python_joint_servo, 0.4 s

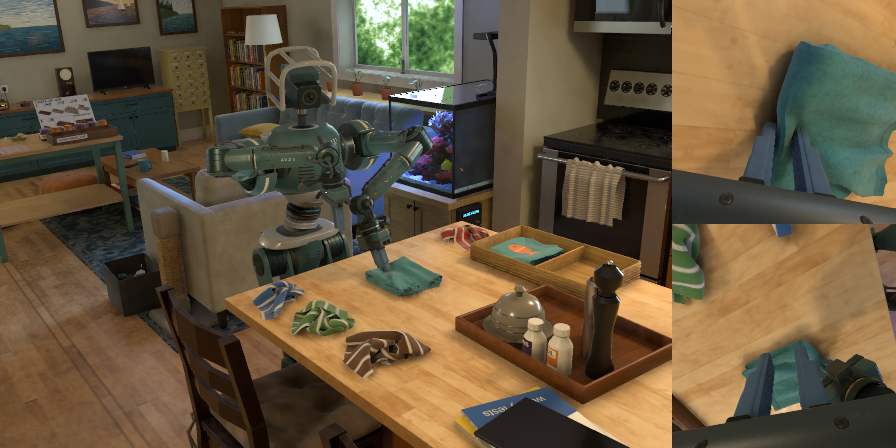R joints 115 43 -105 97 110 -85 -24, 473 -181 205, 3 10 -99, -97 24 -1, 22. L joints 103 2 -121 96 78 -67 11, 461 -12 19, 36 11 -93, 93 3 36, 18. Torso joints 459. Base. Camera 1938 -1211 843, -77 54 -33, 58 81 -5
right.servo_j([2.009, 0.753, -1.825, 1.699, 1.927, -1.487, -0.418])
right.gripper.move(0.022)
left.servo_j([1.790, 0.036, -2.108, 1.668, 1.366, -1.163, 0.183])
left.gripper.move(0.018)
torso.move(0.459)
base.move(0.000, 0.000, 0.000)

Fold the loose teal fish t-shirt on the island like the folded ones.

right.servo_j([2.008, 0.751, -1.825, 1.693, 1.927, -1.488, -0.422])
left.servo_j([1.779, 0.029, -2.119, 1.655, 1.344, -1.155, 0.197])
left.gripper.move(0.008)
